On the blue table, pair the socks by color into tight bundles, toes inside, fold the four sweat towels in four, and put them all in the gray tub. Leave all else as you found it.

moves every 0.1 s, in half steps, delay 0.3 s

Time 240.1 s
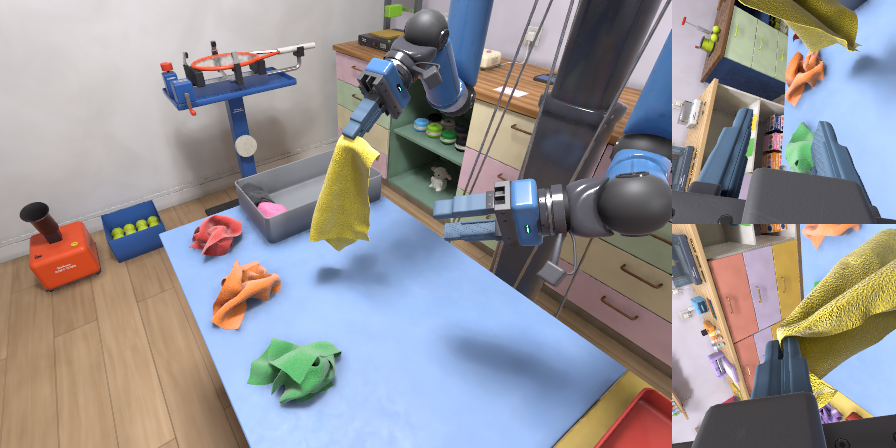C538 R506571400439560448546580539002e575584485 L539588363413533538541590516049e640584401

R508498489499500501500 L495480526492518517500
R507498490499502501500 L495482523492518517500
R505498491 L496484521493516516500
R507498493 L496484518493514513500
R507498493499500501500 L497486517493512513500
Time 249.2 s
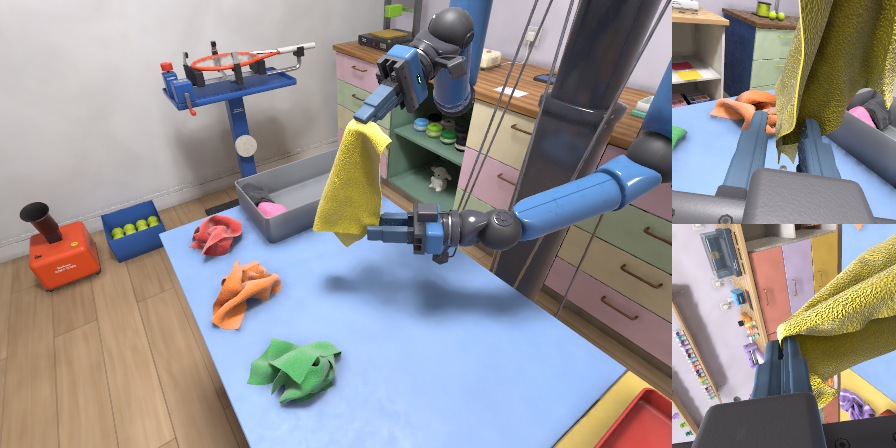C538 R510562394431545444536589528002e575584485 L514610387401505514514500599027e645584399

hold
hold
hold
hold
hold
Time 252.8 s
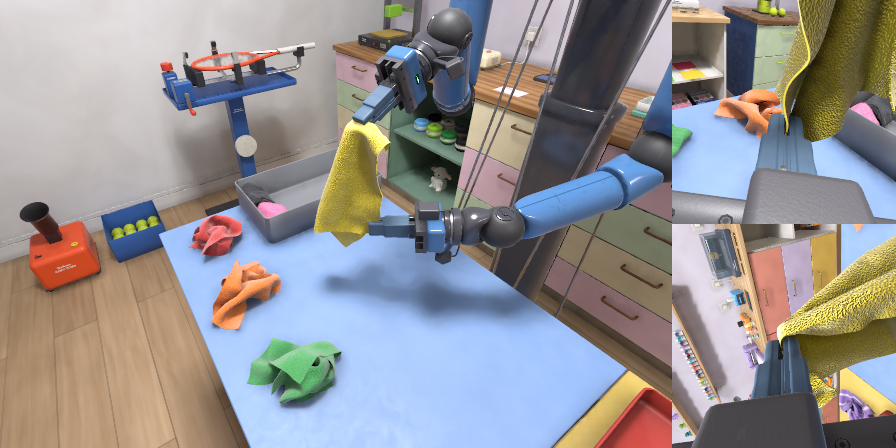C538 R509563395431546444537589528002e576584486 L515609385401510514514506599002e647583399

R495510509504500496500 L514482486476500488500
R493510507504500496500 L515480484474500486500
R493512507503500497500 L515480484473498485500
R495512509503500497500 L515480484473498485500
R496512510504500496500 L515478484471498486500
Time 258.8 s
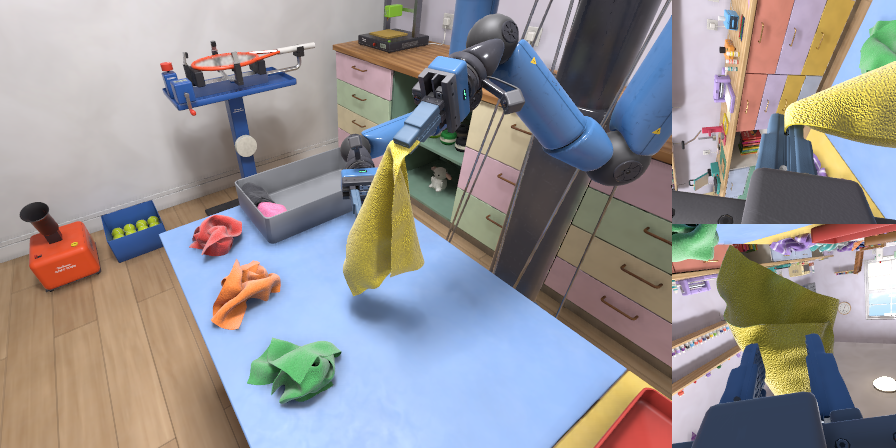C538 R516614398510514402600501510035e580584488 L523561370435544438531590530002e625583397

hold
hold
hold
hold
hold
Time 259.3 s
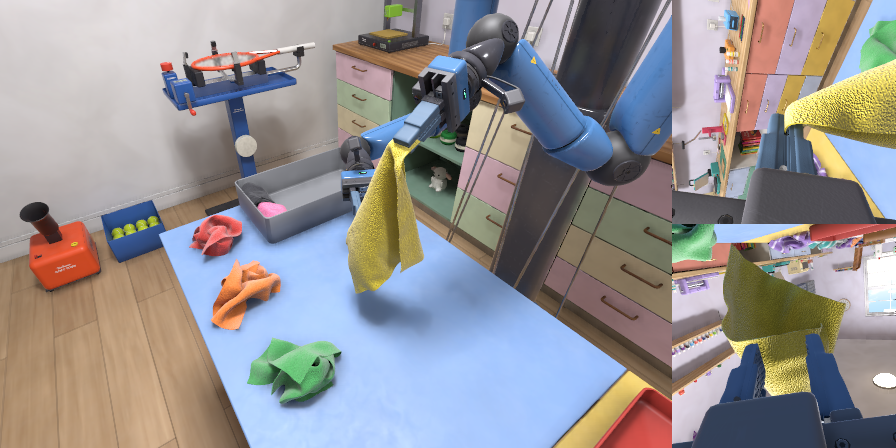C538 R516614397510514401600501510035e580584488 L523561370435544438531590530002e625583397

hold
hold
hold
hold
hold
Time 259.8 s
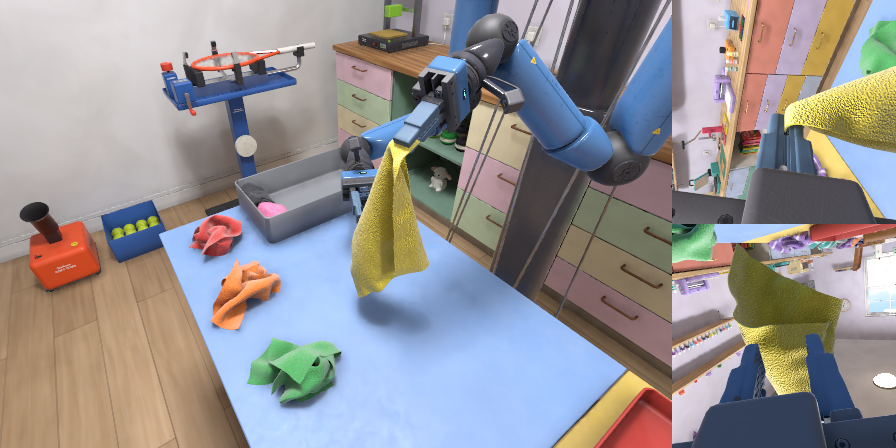C538 R516614398510514401600501510035e580584488 L523561370435544438531590530002e625583397

hold
hold
hold
hold
hold
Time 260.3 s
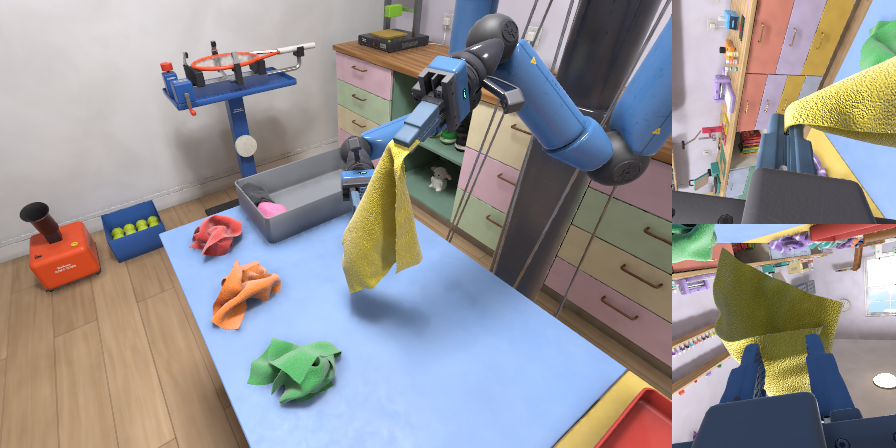C538 R516614398510514401600501510035e580584488 L523561370435544438531590530002e625583397

hold
hold
hold
hold
hold
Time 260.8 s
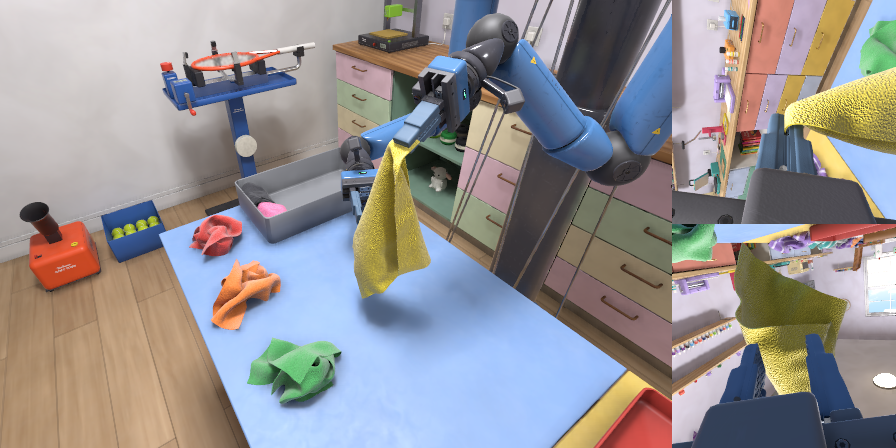C538 R516614397510514401600501510035e580584488 L523561370435544438531590530002e625583397

hold
hold
hold
hold
hold
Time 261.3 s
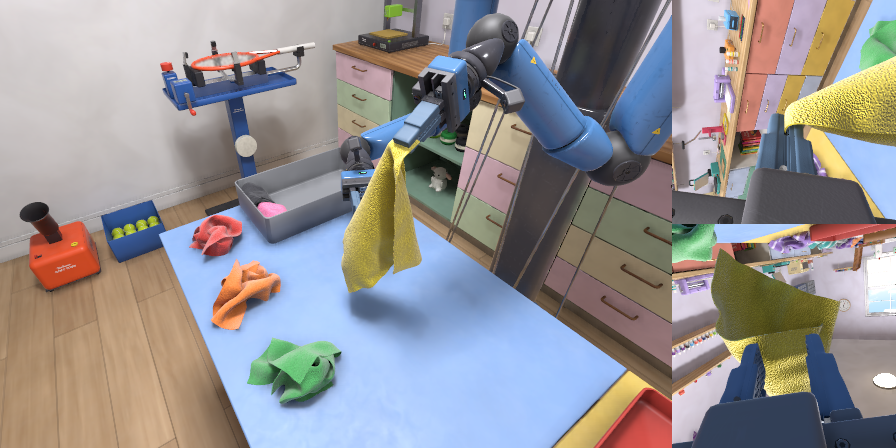C538 R516614397510514401600501510035e580584488 L523561370435544438531590530002e625583397

hold
hold
hold
hold
hold
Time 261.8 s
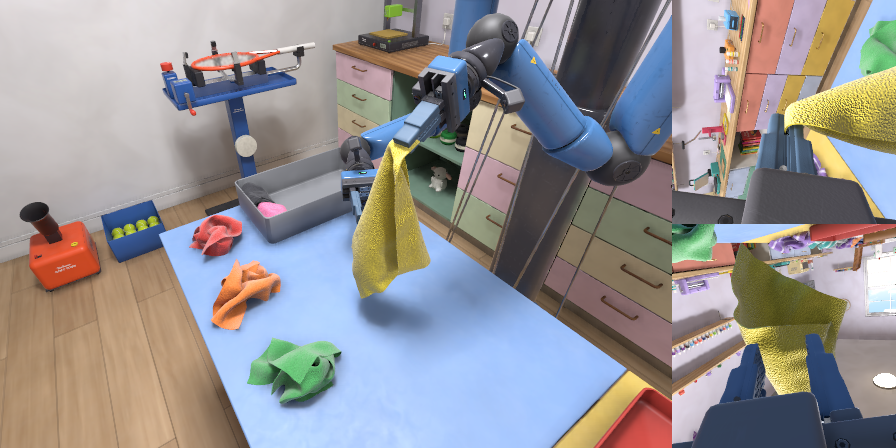C538 R516614397510514401600501510035e580584488 L523561370435544438531590530002e625583397

hold
hold
hold
hold
hold
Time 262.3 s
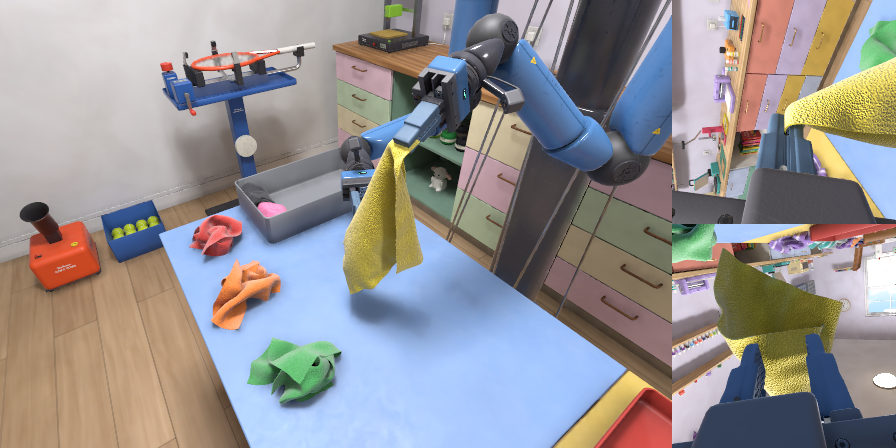C538 R516614398510514401600501510035e580584488 L523561370435544438531590530002e625583397

hold
hold
hold
hold
hold
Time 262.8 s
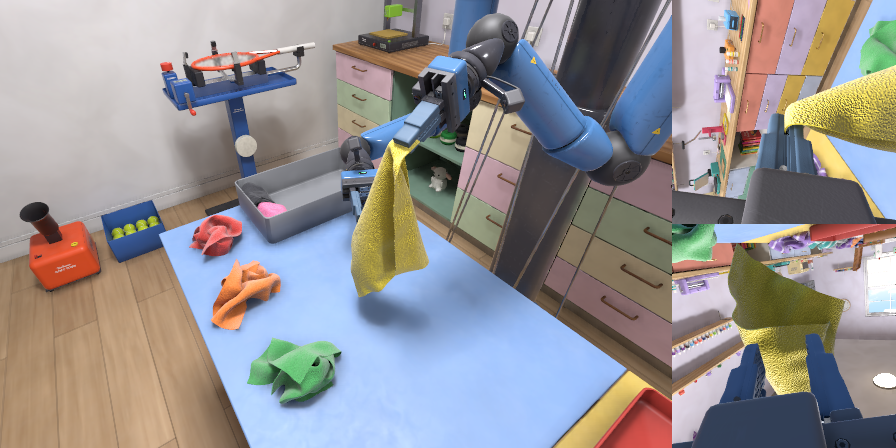C538 R516614397510514401600501510035e580584488 L523561370435544438531590530002e625583397

hold
hold
hold
hold
hold
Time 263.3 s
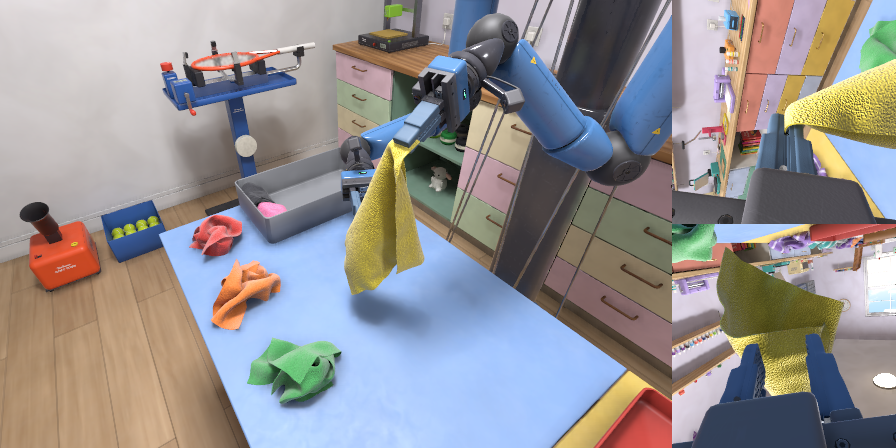C538 R516614397510514401600501510035e580584488 L523561370435544438531590530002e625583397

hold
hold
hold
hold
hold
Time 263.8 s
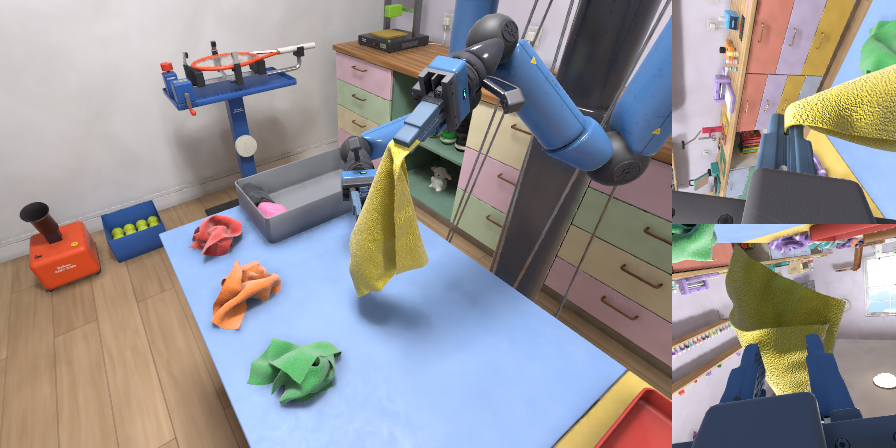C538 R516614398510514401600501510035e580584488 L523561370435544438531590530002e625583397

hold
hold
hold
hold
hold
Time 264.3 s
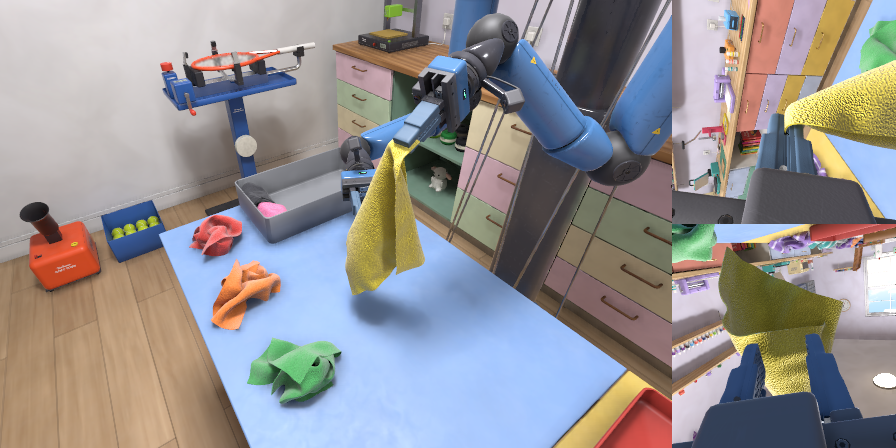C538 R516614398510514401600501510035e580584488 L523561370435544438531590530002e625583397

hold
hold
hold
hold
hold
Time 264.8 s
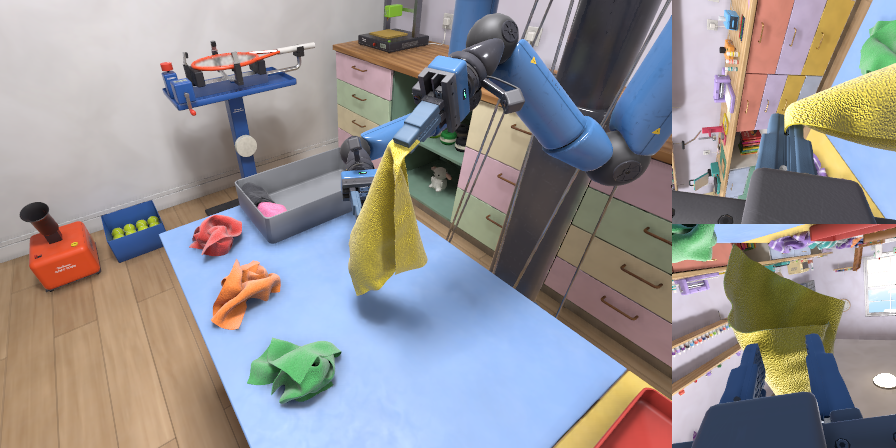C538 R516614398510514401600501510035e580584488 L523561370435544438531590530002e625583397

L500500500497502494500
L497500500491504489500
L496500499490504485500
L496500499490504485500
L494498500488506483500
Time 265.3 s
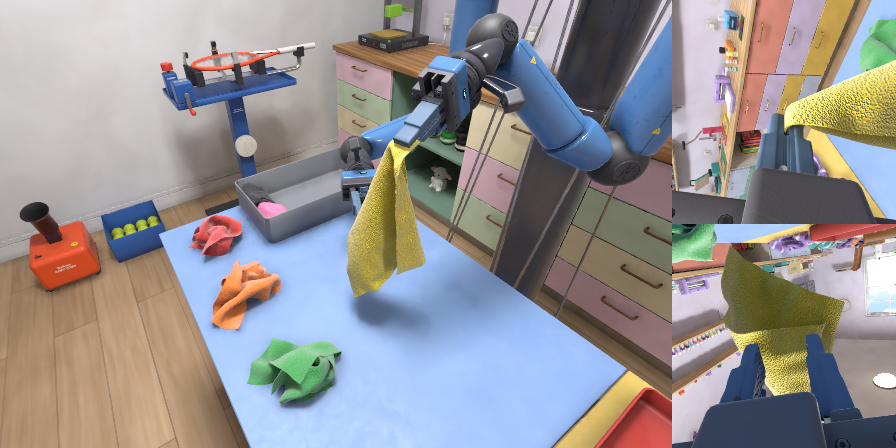C538 R516614397510514401600501510035e580584488 L523561370436544438534590528002e623583398

L494498500487508482500
L496500499487508482500
L494500497487506479500
L494500497487506479500
L493500499485508478500
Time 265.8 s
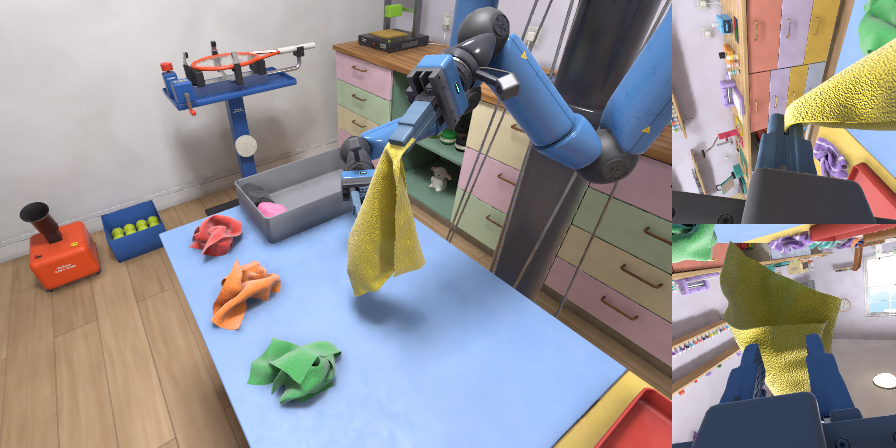C538 R516614398510514401600501510035e580584488 L522561370440548436550585516002e619583398

L493500499485508478500
L493498499485508478500
L494498500484508476500
L494500500484508476500
L493500499484508476500
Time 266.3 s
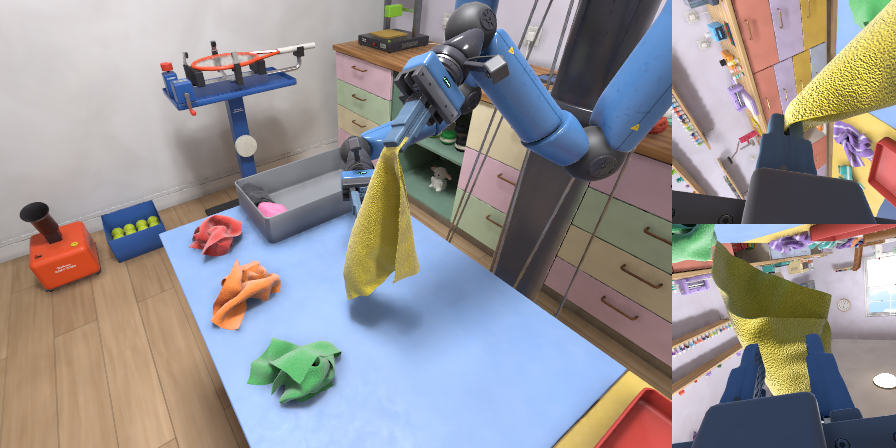C538 R516614398510514401600501510035e580584488 L520561369446551433569572500002e613581399

L494498497484508476500
L493500499484510476500
L493500499484510476500
L493498499484508476500
L493500499484508476500
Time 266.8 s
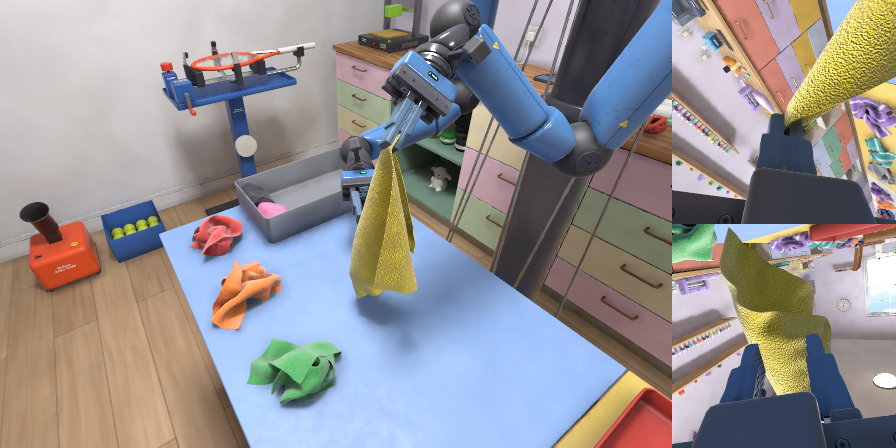C538 R516614398510514401600501510035e580584488 L518561368452552429582555485002e608580400

L493500499484508476500
L494500497484508476500
L494498497485508478500
L493498499485508478500
L493500499485508478500
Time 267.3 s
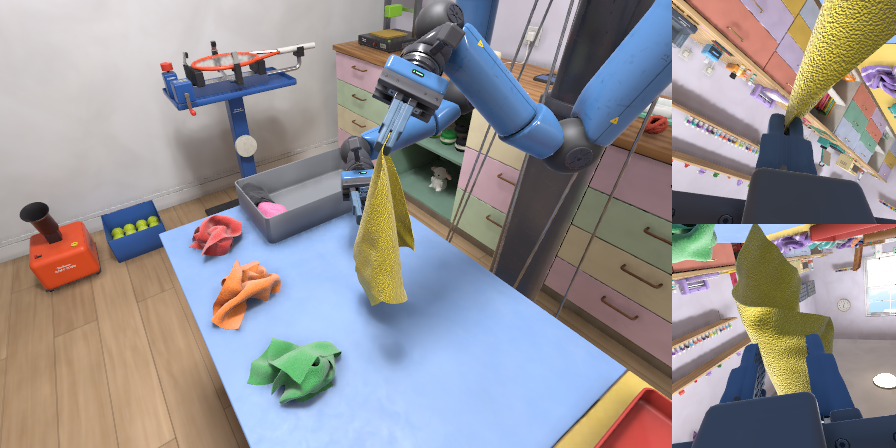C538 R516614398510514401600501510035e580584488 L516561368459551425591529470002e604578401

L494500497485508478500
L496500499487508479500
L496498499485508480500
L493498499485506480500
L493500499487506482500
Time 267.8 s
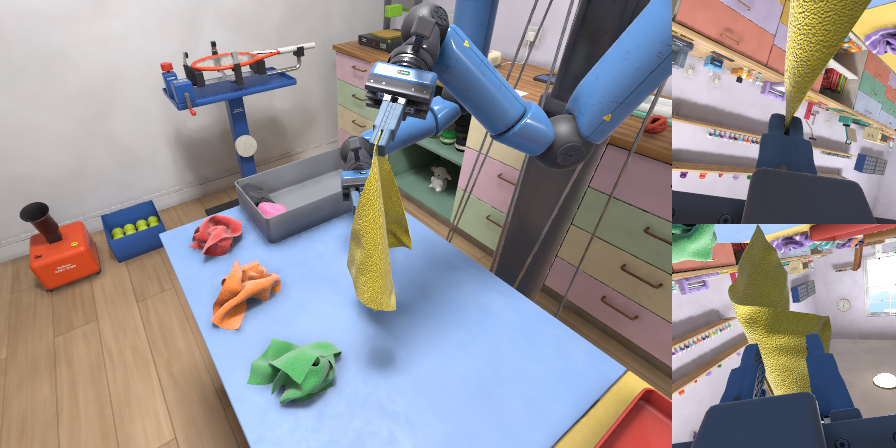C538 R516614398510514401600501510035e580584488 L514561367463549421592507461002e601577402

L496500499488506483500
L497500500490506485500
L497498500490506485500
L496500499491504486500
L497500500496502493500
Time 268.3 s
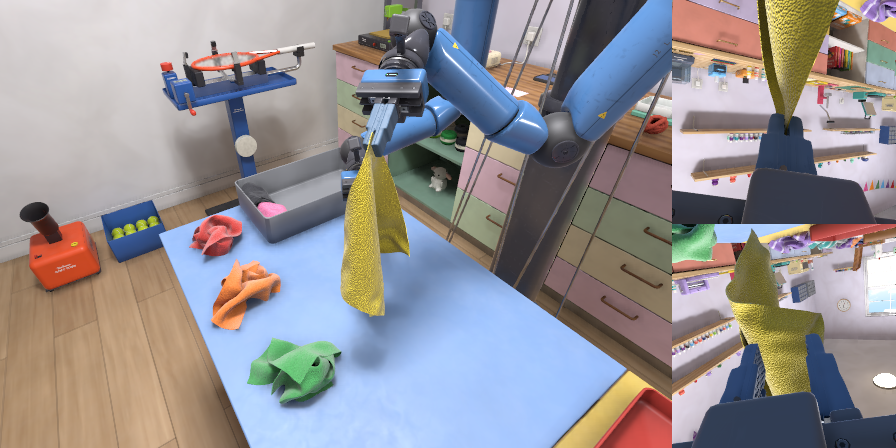C538 R516614398510514401600501510035e580584488 L512561367467545417589486456002e599576403

hold
hold
hold
hold
hold
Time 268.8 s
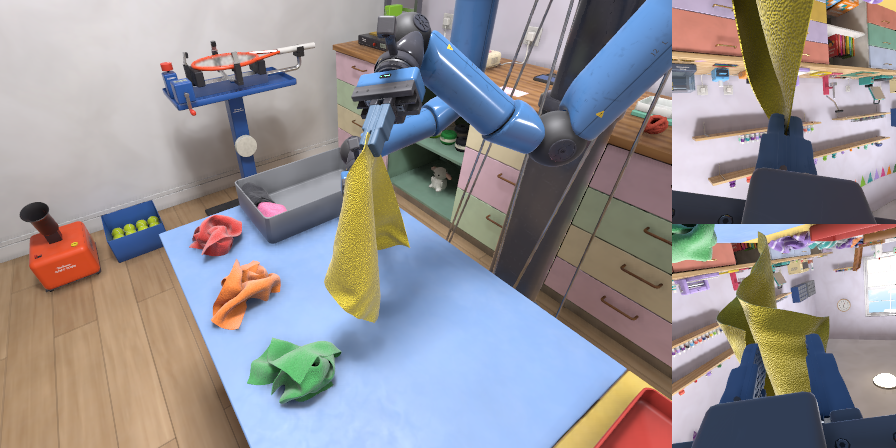C538 R516614398510514401600501510035e580584488 L512561367468544416586477455002e598576403

hold
hold
hold
hold
hold
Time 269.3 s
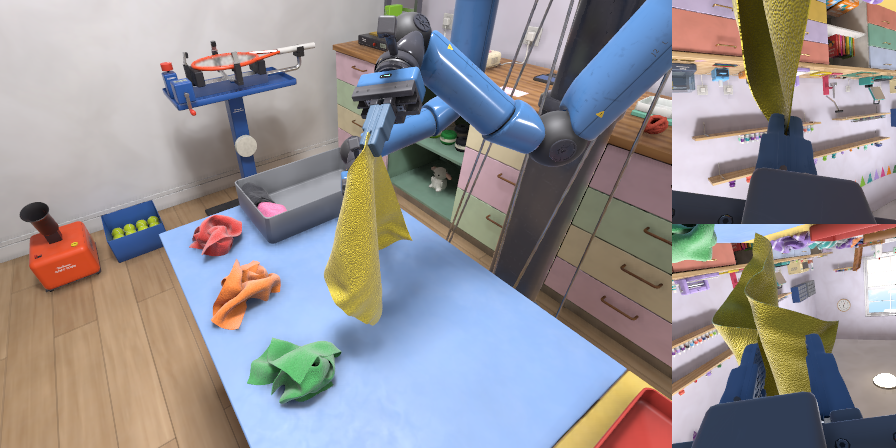C538 R516614398510514401600501510035e580584488 L512561367468544416586477455002e598576403

hold
hold
hold
hold
hold
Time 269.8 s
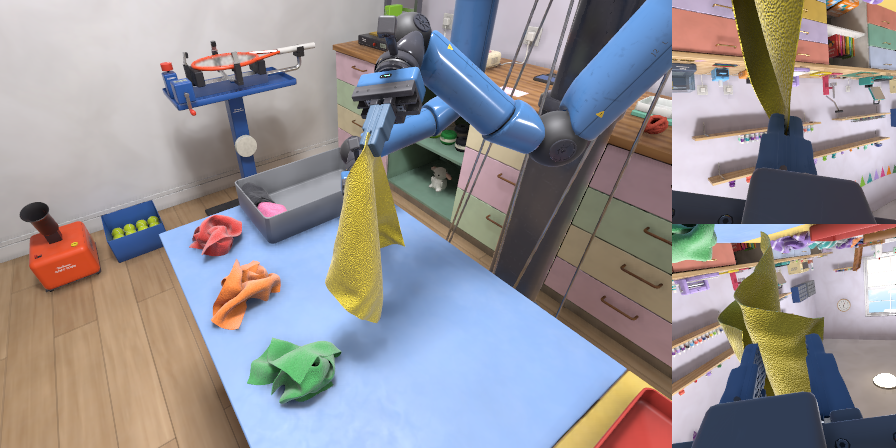C538 R516614397510514401600501510035e580584488 L512561367468544416586477455002e598576403

hold
hold
hold
hold
hold
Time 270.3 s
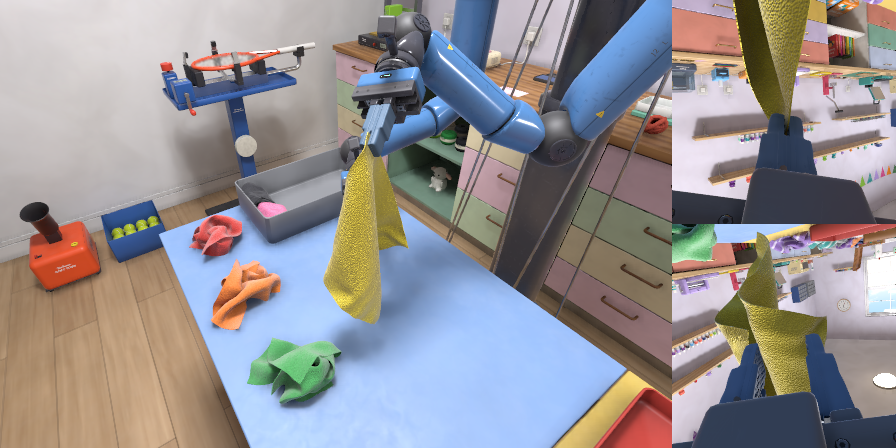C538 R516614398510514401600501510035e580584488 L512561367468544416586477455002e598576403

hold
hold
hold
hold
hold
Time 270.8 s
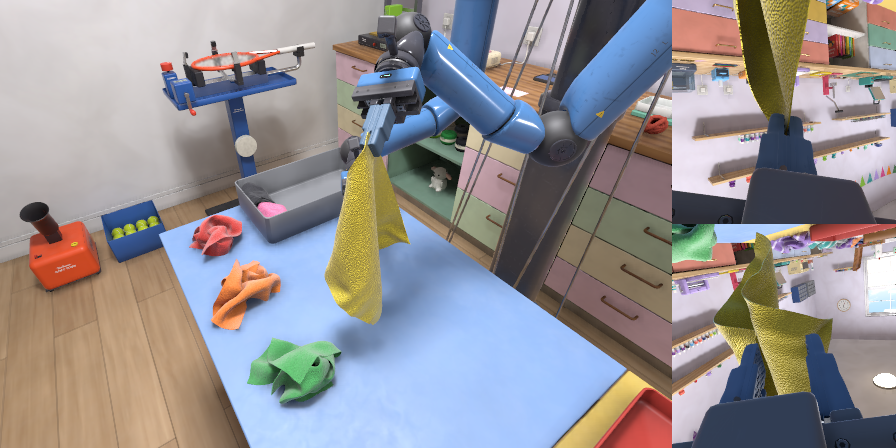C538 R516614398510514401600501510035e580584488 L512561367468544416586477455002e598576403

hold
hold
hold
hold
hold
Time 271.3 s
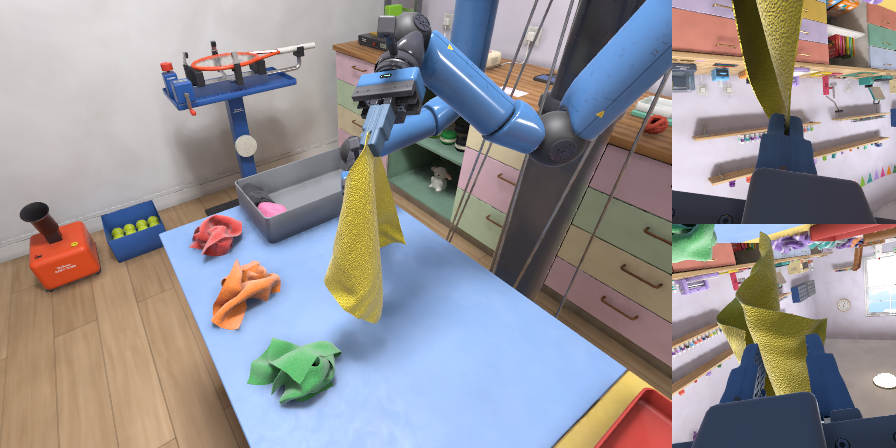C538 R516614398510514401600501510035e580584488 L512561367468544416586477455002e598576403

hold
hold
hold
hold
hold
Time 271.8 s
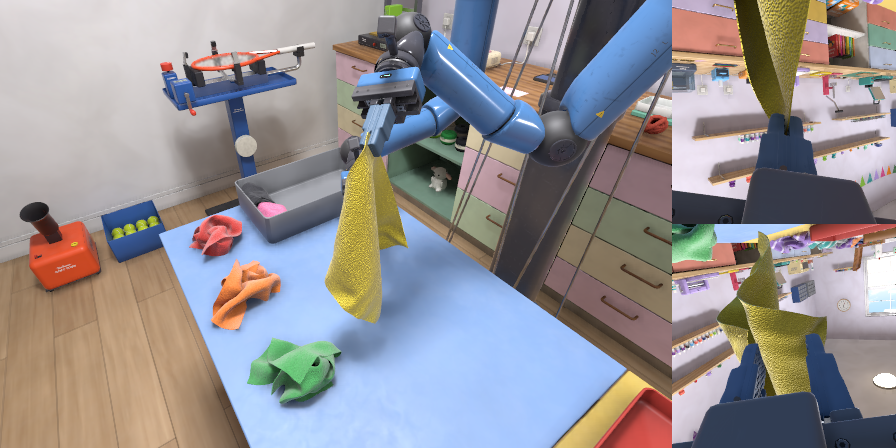C538 R516614398510514401600501510035e580584488 L512561367468544416586477455002e598576403

hold
hold
hold
hold
hold
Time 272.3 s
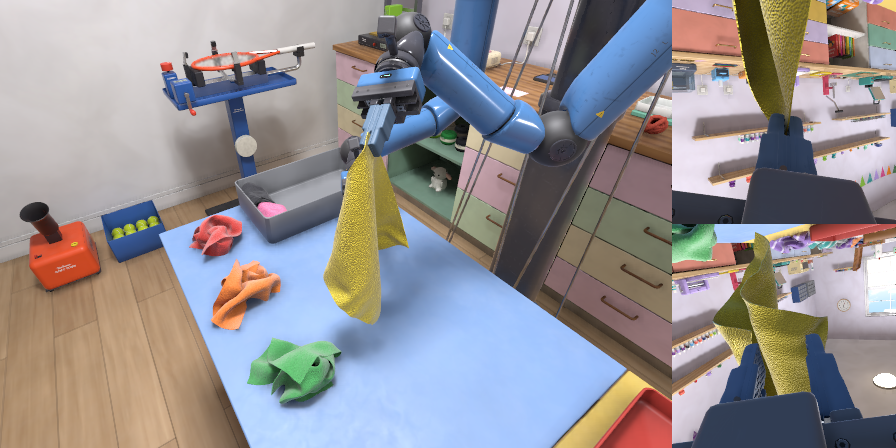C538 R516614398510514401600501510035e580584488 L512561367468544416586477455002e598576403

hold
hold
hold
hold
hold
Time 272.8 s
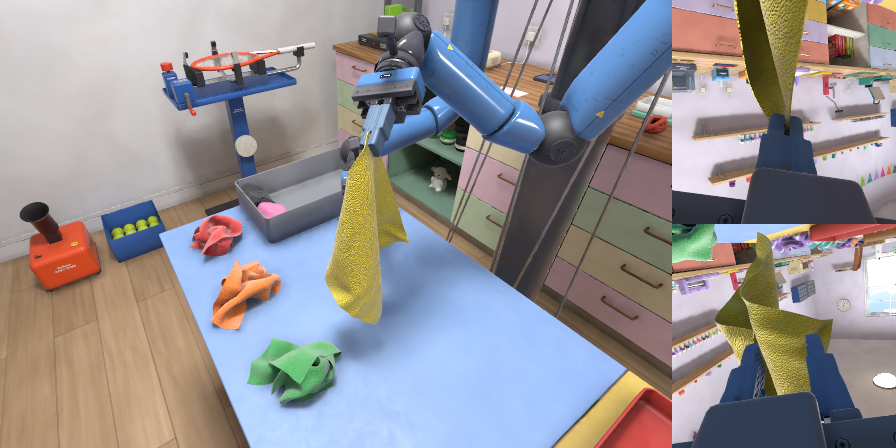C538 R516614398510514401600501510035e580584488 L512561367468544416586477455002e598576403

hold
hold
hold
hold
hold
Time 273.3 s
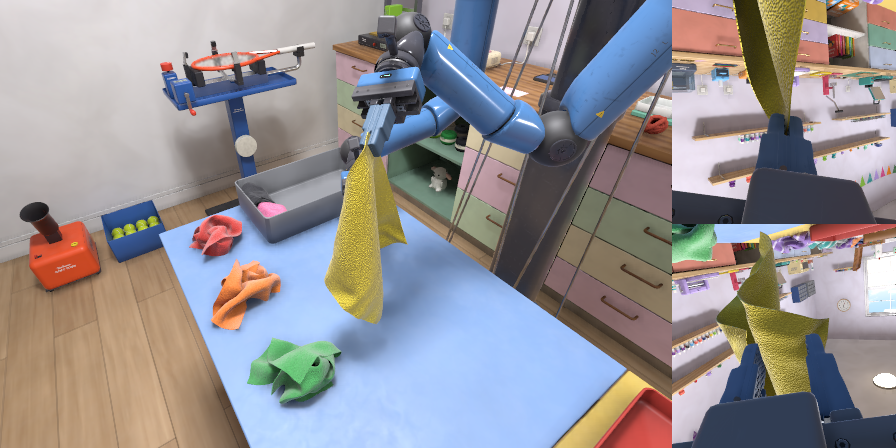C538 R516614398510514401600501510035e580584488 L512561367468544416586477455002e598576403

hold
hold
hold
hold
hold
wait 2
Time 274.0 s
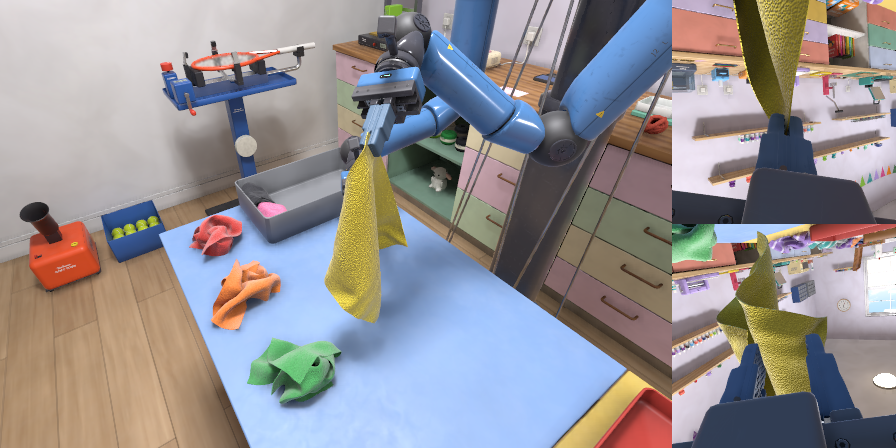C538 R516614398510514401600501510035e580584488 L512561367468544416586477455002e598576403

hold
hold
hold
hold
hold
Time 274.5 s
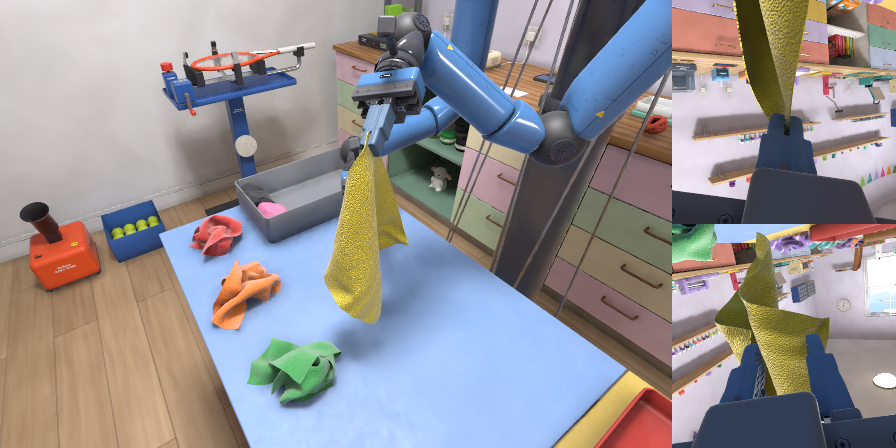C538 R516614398510514401600501510035e580584488 L512561367468544416586477455002e598576403

hold
R503500500502500507500 L497500500
R503498500505500515503 L496500501
R503498503506500520500 L494498503
R503498503506500523500 L492498503
R503496503508500527500 L492500503
